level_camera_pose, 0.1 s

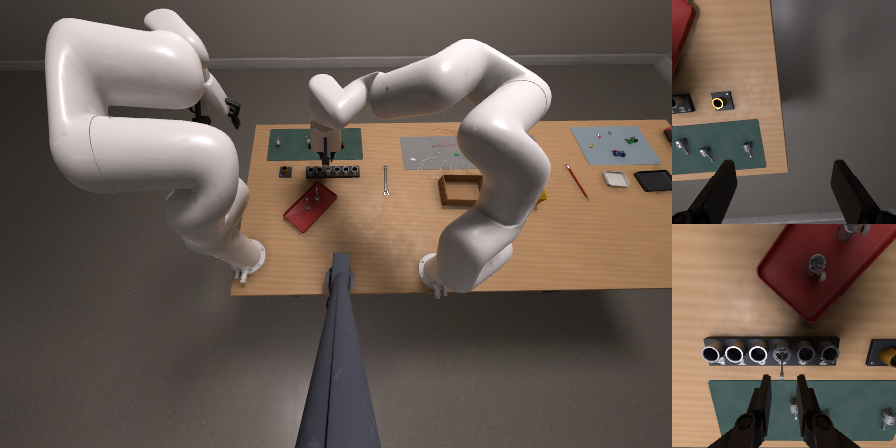R -34 670 544, 0 100 0, -100 0 -1, 26. L -370 552 578, 0 100 0, -100 0 8, 89. Camera 783, 0 93 37, 100 0 0
R492668386500600500400500499026 L407638394500600500400500508089

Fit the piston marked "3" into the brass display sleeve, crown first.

R492669388500600500400500499026
